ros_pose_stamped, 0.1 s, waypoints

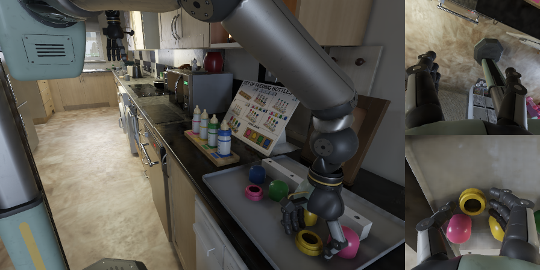R 394 -670 940, -1 -1 -100, 26 97 -1, 63, tips 0 -41 145, 23 39 146, 0 39 146, -23 40 146. L 364 317 1300, 0 1 -100, 0 -100 -1, 126, tips 0 76 145, 23 -74 147, 0 -74 147, -23 -74 147. Base. Camera -18 -794 1331, 59 72 -37, 77 -63 0
right_pose: {position: {x: 0.3941, y: -0.6703, z: 0.9397}, orientation: {x: -0.131, y: -0.991, z: 0.003, w: 0.002}}
right_gripper: {position: 0.0629}
right_thumb: {thumb_x: 0.0000, thumb_y: -0.0413, thumb_z: 0.1446}
right_index: {index_x: 0.0230, index_y: 0.0394, index_z: 0.1463}
right_middle: {middle_x: 0.0000, middle_y: 0.0393, middle_z: 0.1465}
right_ring: {ring_x: -0.0230, ring_y: 0.0398, ring_z: 0.1463}
left_pose: {position: {x: 0.3642, y: 0.3175, z: 1.2999}, orientation: {x: -1.000, y: 0.000, z: -0.001, w: 0.004}}
left_gripper: {position: 0.1261}
left_thumb: {thumb_x: 0.0000, thumb_y: 0.0757, thumb_z: 0.1449}
left_index: {index_x: 0.0230, index_y: -0.0741, index_z: 0.1465}
left_middle: {middle_x: 0.0000, middle_y: -0.0741, middle_z: 0.1465}
left_ring: {ring_x: -0.0230, ring_y: -0.0741, ring_z: 0.1465}
base: {forward: 0.0000, left: 0.0000, turn_left: 0.000}

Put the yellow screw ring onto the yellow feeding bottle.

right_pose: {position: {x: 0.3940, y: -0.6702, z: 0.9368}, orientation: {x: -0.131, y: -0.991, z: 0.000, w: 0.004}}
right_gripper: {position: 0.0625}
right_thumb: {thumb_x: 0.0000, thumb_y: -0.0413, thumb_z: 0.1448}
right_index: {index_x: 0.0230, index_y: 0.0392, index_z: 0.1463}
right_middle: {middle_x: 0.0000, middle_y: 0.0396, middle_z: 0.1465}
right_ring: {ring_x: -0.0230, ring_y: 0.0396, ring_z: 0.1464}
left_pose: {position: {x: 0.3639, y: 0.3175, z: 1.2999}, orientation: {x: -1.000, y: 0.000, z: 0.001, w: 0.000}}
base: {forward: 0.0000, left: 0.0002, turn_left: 0.000}
